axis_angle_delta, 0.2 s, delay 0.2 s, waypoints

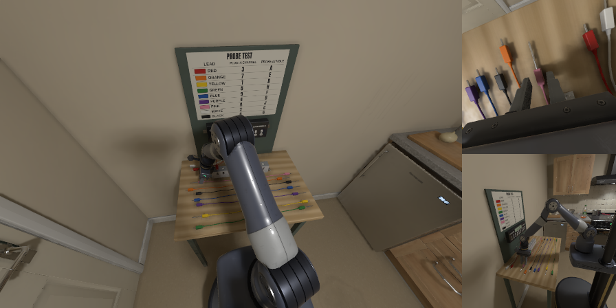R 554 237 892, 1 31 -95, 100 -4 0, 28. Base. Head -8 45. Camera 22 143 1609, 70 -10 -71, -14 -99 0

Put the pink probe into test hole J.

position: 0.0 0.0 -1.8; rotation: 0.30 0.23 -0.92 1.0; gripper: 0.0
base: 0.0 0.0 0.0
head: 0.1 0.1
